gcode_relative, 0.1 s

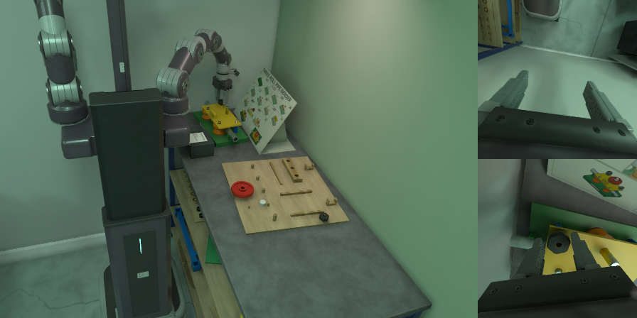R 468 -521 113, -1 0 -100, -87 -50 1, 46. L 387 207 366, 0 0 -100, 0 100 0, 94. Base. Camera -1322 80 1082, 76 -31 -58, -32 -94 8

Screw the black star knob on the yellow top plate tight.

T1 G91 G1 X-0.1 Y0.2 Z1.0 A0.0 B0.1 C0.7 S45.9
